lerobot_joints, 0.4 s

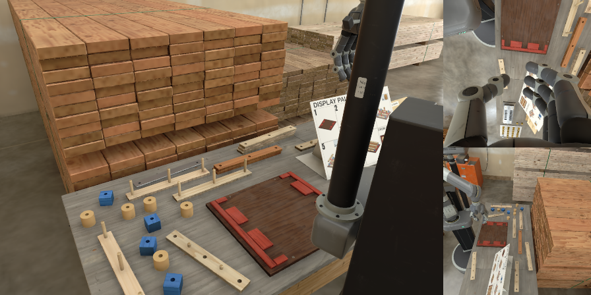R joints -26 -9 21 111 -24 93 -57, 302 284 454, 0 0 -100, 26 97 0, 28, tips 0 -27 176, 30 25 178, 0 25 178, -30 25 178. Torso joints 855. Base. Camera -599 9 701, 67 56 -48, 64 -77 0
{"j1.pos": -25.8, "j2.pos": -9.1, "j3.pos": 20.9, "j4.pos": 111.3, "j5.pos": -24.4, "j6.pos": 92.5, "j7.pos": -56.9, "grip.pos": 18, "thumb_x.pos": 0.0, "thumb_y.pos": -26.6, "thumb_z.pos": 175.6, "index_x.pos": 30.3, "index_y.pos": 24.6, "index_z.pos": 178.0, "middle_x.pos": 0.0, "middle_y.pos": 24.6, "middle_z.pos": 178.0, "ring_x.pos": -30.3, "ring_y.pos": 24.5, "ring_z.pos": 177.9, "t1.pos": 854.7, "forward.pos": 0.0, "left.pos": 0.0, "turn_left.pos": 0.0}

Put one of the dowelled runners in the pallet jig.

{"j1.pos": -25.7, "j2.pos": -8.8, "j3.pos": 20.8, "j4.pos": 111.1, "j5.pos": -24.4, "j6.pos": 92.5, "j7.pos": -57.1, "grip.pos": 18, "thumb_x.pos": 0.0, "thumb_y.pos": -26.5, "thumb_z.pos": 175.7, "index_x.pos": 30.3, "index_y.pos": 25.1, "index_z.pos": 178.0, "middle_x.pos": 0.0, "middle_y.pos": 25.1, "middle_z.pos": 178.0, "ring_x.pos": -30.3, "ring_y.pos": 24.6, "ring_z.pos": 177.8, "t1.pos": 854.7, "forward.pos": -67.6, "left.pos": -0.1, "turn_left.pos": 0.2}
